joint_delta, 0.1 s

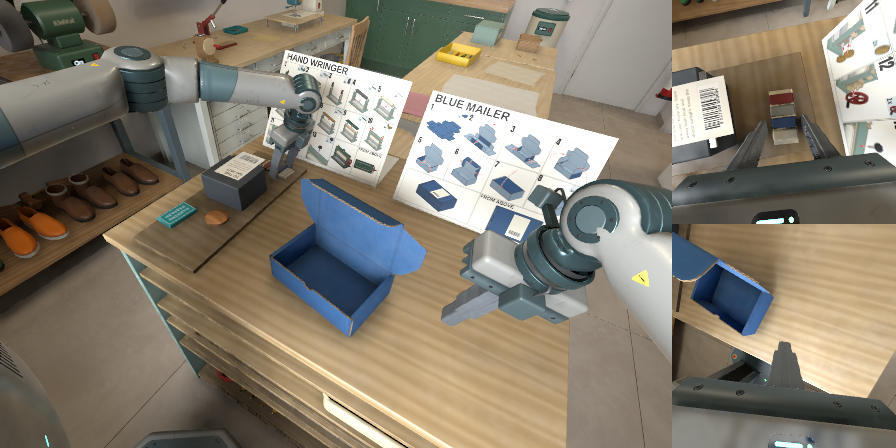R joints 94 60 -86 109 -74 82 -153, 558 -284 151, 0 31 -95, 37 -88 -29, 0. L joints 89 25 -100 59 -101 93 -46, 760 321 28, -4 34 -94, 99 16 1, 63. Torso joints 709. Base. Camera 231 -298 576, 58 44 -69, 65 -76 6

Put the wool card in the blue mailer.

L499499500499500500500495
